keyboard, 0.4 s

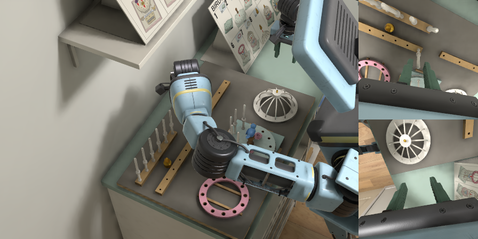R 283 1218 1273, 0 100 0, -88 0 48, 52. L -44 1247 1040, 1 100 -1, 34 1 94, 24. Base. Camera 2196, -5 77 64, 100 6 0

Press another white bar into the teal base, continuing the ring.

L> a1 f24
